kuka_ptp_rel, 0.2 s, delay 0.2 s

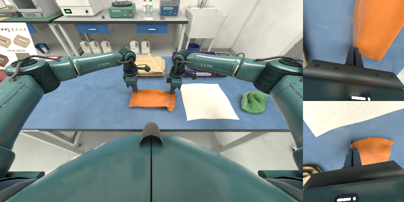R joints 84 28 -95 82 -93 79 -34, 522 -120 34, 1 4 -100, -100 4 0, 3. L joints 83 23 -93 76 -93 80 -40, 536 95 35, 0 -6 -100, -100 5 -1, 3. Torso joints 348. Base. Head 0 52. Camera 105 0 469, 62 0 -78, 0 -100 0

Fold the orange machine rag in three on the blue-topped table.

R: PTP_REL {A1 2.53, A2 0.71, A3 1.51, A4 2.80, A5 2.17, A6 3.03, A7 0.94}
R: GRIP(2.8)
L: PTP_REL {A1 2.51, A2 2.57, A3 1.40, A4 5.12, A5 1.92, A6 2.92, A7 3.30}
L: GRIP(3.2)
